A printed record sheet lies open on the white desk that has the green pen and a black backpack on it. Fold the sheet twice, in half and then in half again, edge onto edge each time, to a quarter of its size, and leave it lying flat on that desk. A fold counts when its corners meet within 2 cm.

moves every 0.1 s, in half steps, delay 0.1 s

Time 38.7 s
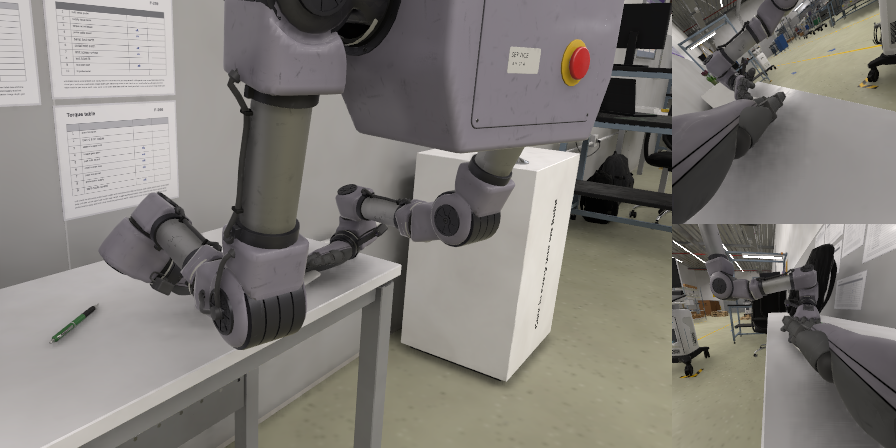C516 R500609501507569428418463457029t556604574i530643597m505653602r480645597l455623583e558561486 L458614473522597505422521441029t556396574i530357597m505347602r480356598l456380588e481567402

R502486500l501497503
R504488499l501498503
R508498500 Lr500503503
R510510500l500501500 Lm500509508
R506518499l500501499
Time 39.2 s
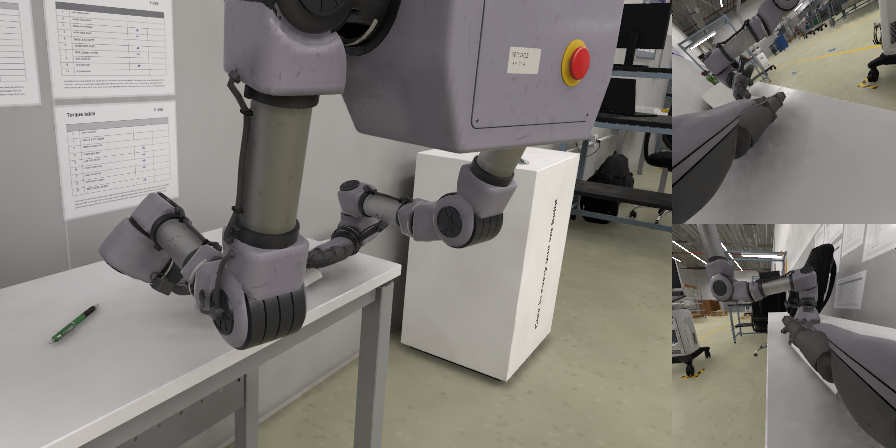C516 R502607502508568428417464457029t556604574i530643597m505653602r480645597l456621587e559562485 L458614473522597505422521441029t556396574i530357597m505347602r480356598l456380588e481567402

R502514498
Rl500499501 Lr500502503
R502506498499500496500
Rl500499500 Lm500508509
Rl500499500
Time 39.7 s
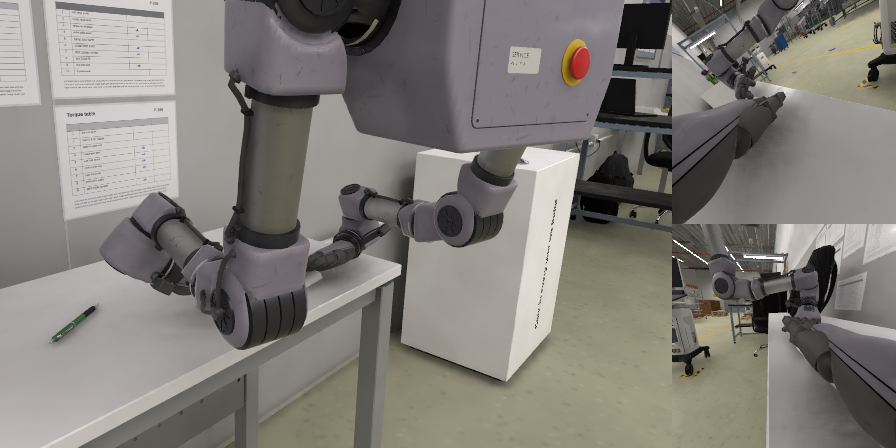C516 R502609502507569428418462457029t556604574i530643597m505653602r480645597l456623585e559562486 L458614473522597505422520441029t556396574i530357597m505347601r480355597l456379588e482567402

Rl500499500 L499506496
Rl500499499 L501496496
Rl500499499 L499488494m500509509
Rl500500498 L492488481
Rl500500497 L483494467m500505505r500499499
Rl500501495 L481498461m500502503r500498498
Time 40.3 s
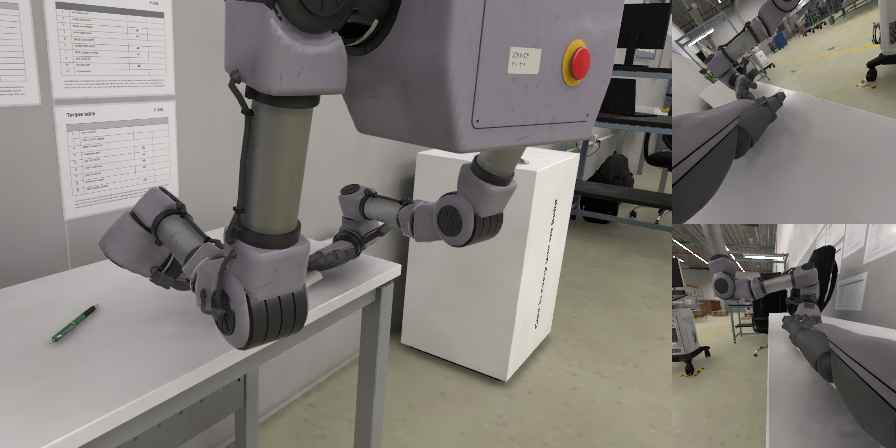C516 R502609502507569428418462456029t556604574i530643597m505653602r480645597l456623585e559562486 L457612472521598503422518441027t556396574i530357597m505351607r480357600l456379587e481567401

Rl500501495 L481494467498498502500m500502502r500498498
L476472493504490509500m500503503
Rl500501500 L473448516508482519500m500499499r500500499
Rl500500502 L474438532510478520500m500494494
Rl500499503 L480440541510478518500m500494493
